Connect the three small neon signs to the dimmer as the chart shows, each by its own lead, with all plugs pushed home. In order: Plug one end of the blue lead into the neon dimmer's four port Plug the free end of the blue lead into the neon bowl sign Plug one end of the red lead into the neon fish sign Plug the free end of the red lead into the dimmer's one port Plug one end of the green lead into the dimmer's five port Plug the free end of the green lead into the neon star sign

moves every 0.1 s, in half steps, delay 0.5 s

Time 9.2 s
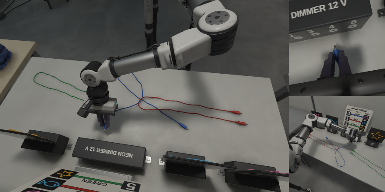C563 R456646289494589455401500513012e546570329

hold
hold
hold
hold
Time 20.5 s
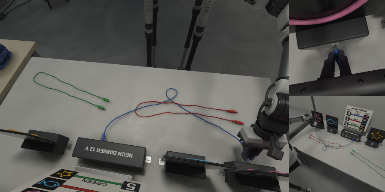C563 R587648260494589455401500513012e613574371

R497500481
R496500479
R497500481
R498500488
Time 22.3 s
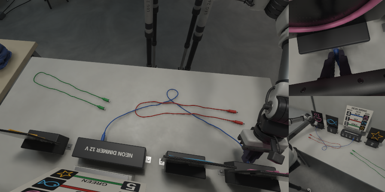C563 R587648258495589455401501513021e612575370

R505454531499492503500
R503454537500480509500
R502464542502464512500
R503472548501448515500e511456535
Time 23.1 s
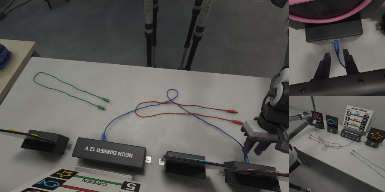C563 R588639266496589454400496500029e615567377

R505522563502428499500e489476492
R505528561504428495500e483484475
R504532556508428494500
R505534549512432492500
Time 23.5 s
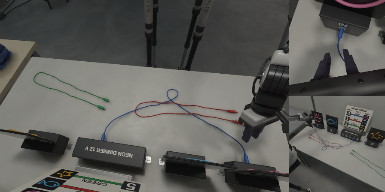C563 R588637278511589456411489455029e617558383

R504532538512444492500
R502526526511460494500
R499516516507476496500
R500508509504488500500
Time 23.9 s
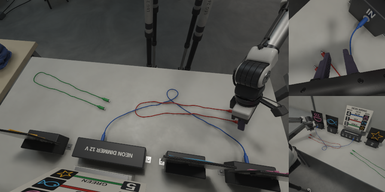C563 R589642290532589469443492418029e614555379

R500504504502494499500
hold
hold
hold
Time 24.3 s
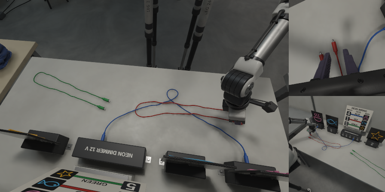C563 R589647296543589487471500404029e611558372

R515514494501502502500
R528528490
R531538491e504516500
R521536493498502501500e504518500
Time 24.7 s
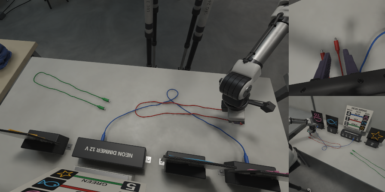C563 R589647297543589488473501404029e610558372

R510526497e501512497
R506518499e502510499
Re498502496
R502504499
hold
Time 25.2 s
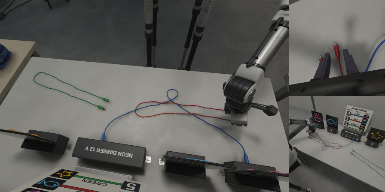C563 R594653295543590489472501404029e611562372

hold
R500500500500500500471
hold
hold
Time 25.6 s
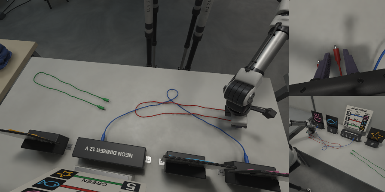C563 R595656295542590488472500404029e612563372

hold
hold
hold
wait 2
R493478499500504500500
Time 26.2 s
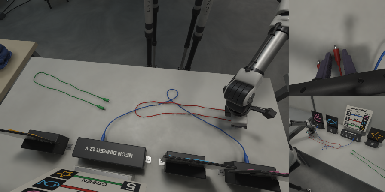C563 R595656295542590488472500404013e612563372

R485454497498510501500
R469438492493526504500
R452440486489542506500
R427446481490558507500
R403456478491566509500e503478519
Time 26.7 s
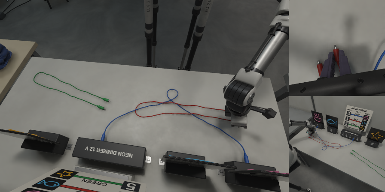C563 R595655295542590487471500404011e612562372

R385470478493572508500e497488504
R379484479497572506500e494498488
R376496479499572503500e487508471
R376504479500572500500e479510459
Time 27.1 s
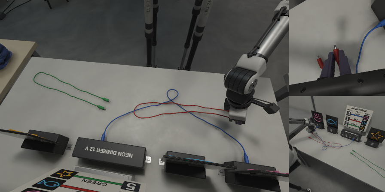C563 R585643292534590472447493416011e613556377

R376512474501572493500e470514446
R383518470501570488500e461514437
R406526466500560487500e459518438
R434528464499548489500e463518450
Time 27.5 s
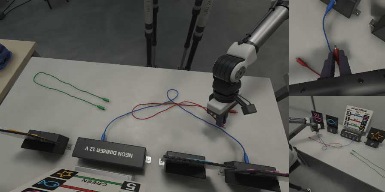C563 R562639288512590458413489452011e612555375

R465524471498532492500
R484516481497518495500
R495512487499508498500
R498514488
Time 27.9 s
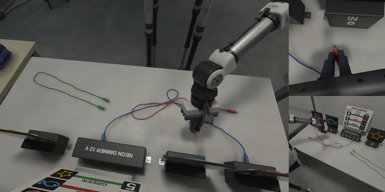C563 R539642282497590456400496497011e604558363

R500514487
R500510491
R500504496
R499500498
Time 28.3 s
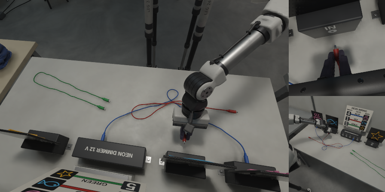C563 R534646277494590456401500513011e600560358

hold
hold
hold
R500498491
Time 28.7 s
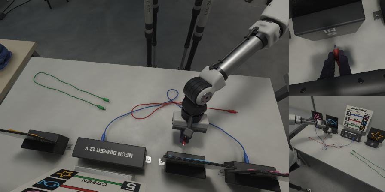C563 R534648275494590456401500514011e600562357

R500498482499500498500
R499500476
R499500476
R498500479
R497500481
R497500486
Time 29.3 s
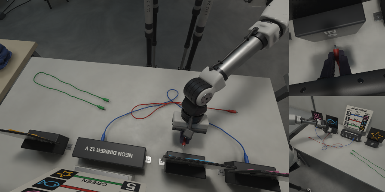C563 R533648273494590456401500513011e599562356

R498500488
R498498492
R499500494
hold
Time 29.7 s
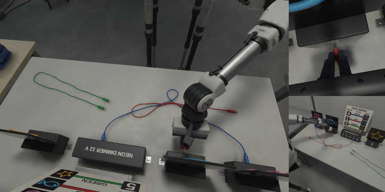C563 R533648269495590456401501514011e597564354

R500500496
hold
R500500491
R500500487
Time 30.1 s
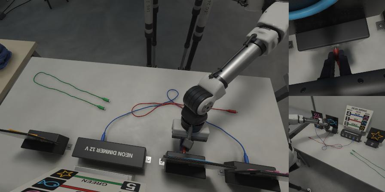C563 R533648268495590456401501513011e596564353

R498500483
R498500479
R498500479
hold
R500500491
R501500497e505492506
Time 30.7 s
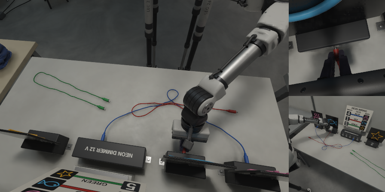C563 R533648267495590457401501514011e596565352

R501500502
hold
R501500502
hold
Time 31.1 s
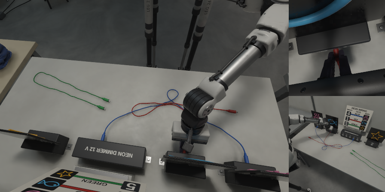C563 R533648266495590458401501513011e595565352

hold
R501500502500500500518
hold
hold
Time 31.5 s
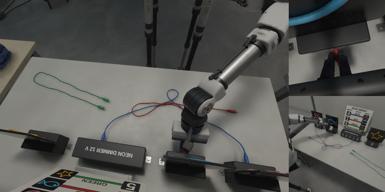C563 R533648266494589456401501514011e595564352

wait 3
R501490506
R503470519
R512456532501494502500
R525456539501484506500
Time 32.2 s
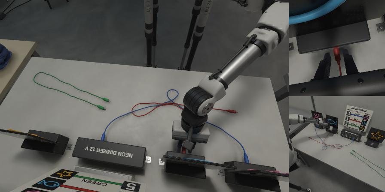C563 R533648267494589456401501514029e596564353

R544464545501470511500e533468546
R561472552502454512500
R576480555500442513500
R585490555500436513500
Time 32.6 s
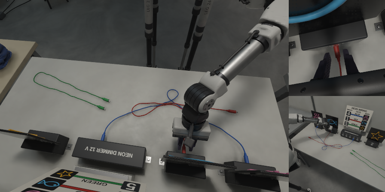C563 R534643270495590456401500512029e598560355

R592498556500434509500e534484557
R592504556501434506500e534502552
R592506556501434502500e537522549
R593510553501434497500e526520536
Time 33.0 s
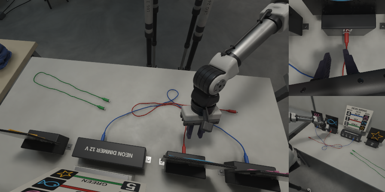C563 R545637280500589455402492483029e605555366

R591516554503434494500e513502525
R587522554507434492500
R580528553510436493500
R569534545512442492500
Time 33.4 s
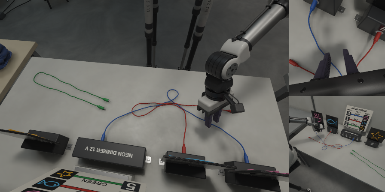C563 R563637292516590459420487441029e613555378

R551536537512454492500
R528528524509468495500
R514518513505480497500
R508510507504490498500
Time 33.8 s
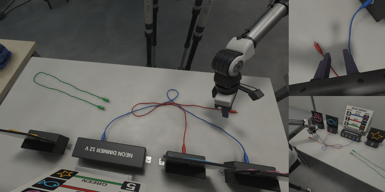C563 R581641303535590474454492412029e615556382

R505506504502496499500
hold
hold
hold
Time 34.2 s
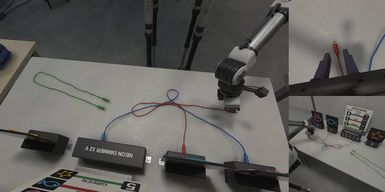C563 R588647308543590489478499403029e615560379

R506518495e500506496
R514536493e501516493
R514542493
R512534496500502500500
R505520497
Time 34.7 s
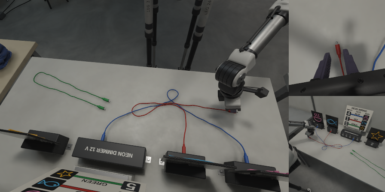C563 R589647309544589491479500402029e615560379

R504512500
R502506499
R500504500
R500502500
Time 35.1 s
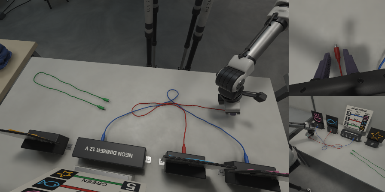C563 R591655308544589491479500402029e615564378

R500502500500500500471
R500500500
hold
hold
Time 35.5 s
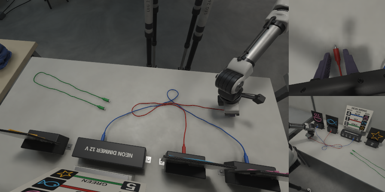C563 R592656308544589491479500402029e616565378

hold
hold
hold
hold
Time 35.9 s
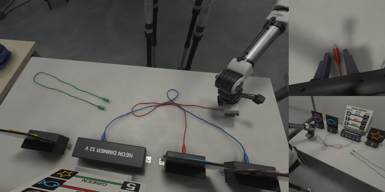C563 R591657308544589491479500402016e615565378

R495476498500502500500
R482452496498508501500
R459430490495522503500
R434428485491538505500e497456515
R404440480489550506500e489462501
R380460477490554507500e485478483
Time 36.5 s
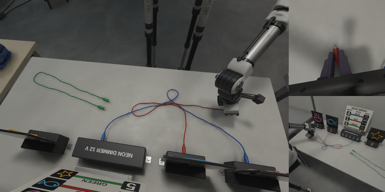C563 R591656308544589491479500402011e615564378

R365480475493556508500e479498464
R363492474495556507500e476508454
R362498477497556506500e470512446
R363502479498554505500e461514439
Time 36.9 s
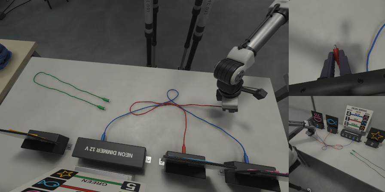C563 R582643305539590479461495408011e614556380

R363502479499554503500e455512435
R363502479500552500500e446510431
R364502481501552497500e436506429
R366502480500552496500
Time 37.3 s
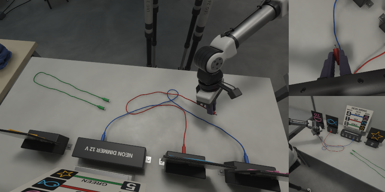C563 R555639300523590462429489430011e609556371

R368506476500552491500
R373510472499550489500
R390520467499544489500
R414526464498538492500e430516455
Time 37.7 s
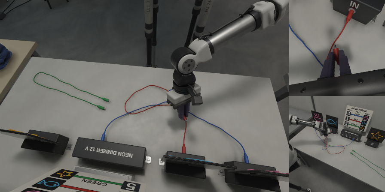C563 R527639295507590456409488461011e598558357

R449526468498526492500e454512472
R476522476497516495500
R493518481499508498500
R498516483
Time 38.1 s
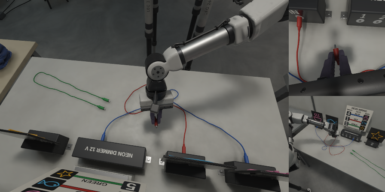C563 R501641290497590456400495496011e582562343

R498512488
R500508491
R500504496
hold
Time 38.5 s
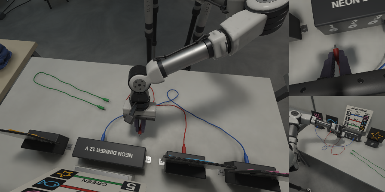C563 R491646284494590456401500512011e575564339

hold
hold
R500500491
R497500481
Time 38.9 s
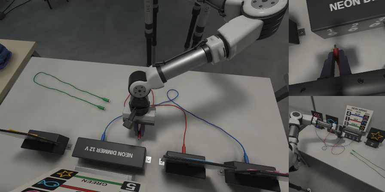C563 R491648282494590456401500513011e574566338

R494502476
R495500478499500498500
R496500479
R498500483
R499500485
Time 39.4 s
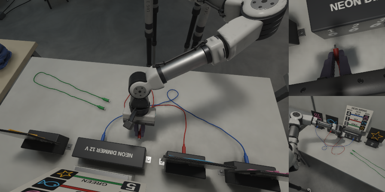C563 R491648280494590456401500513011e574566338

R500500487
R499498489
hold
hold
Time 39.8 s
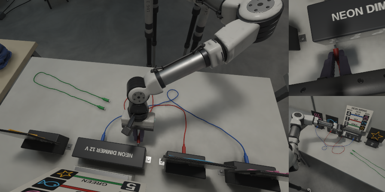C563 R490649276495590456401500513011e571567336

R500500496
hold
R500500491
R500500487
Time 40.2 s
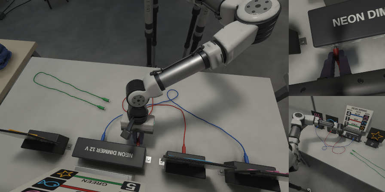C563 R490649274495590457401500513011e571568336

R498500483
R498500479
R497500481
R499500485
R499500489e501492502
R501500497
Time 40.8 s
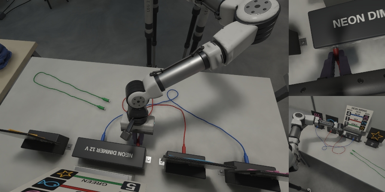C563 R490648274495590457401500513011e570568336

R501500502
R501500502
R501500502
hold
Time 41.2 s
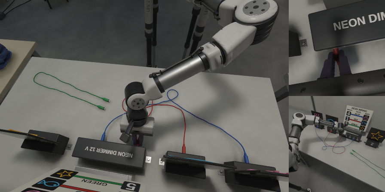C563 R490648273495590458401501513011e570568336

hold
R501500502500500500518
hold
hold
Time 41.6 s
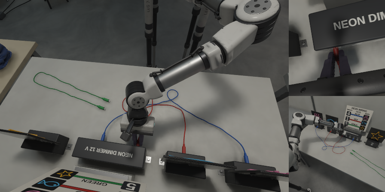C563 R490648273494590456401500513011e570567336

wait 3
R499488507
R501468520
R492454533501494502500
R480452544501482506500
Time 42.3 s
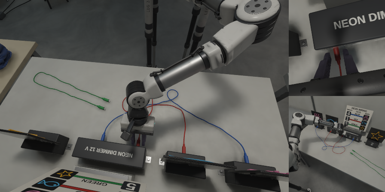C563 R490649273494590456401500513029e570567336

R458460553501466511500
R437472562500450513500e446484483
R417484566500438513500e414492473
R408492566501434511500e387502469
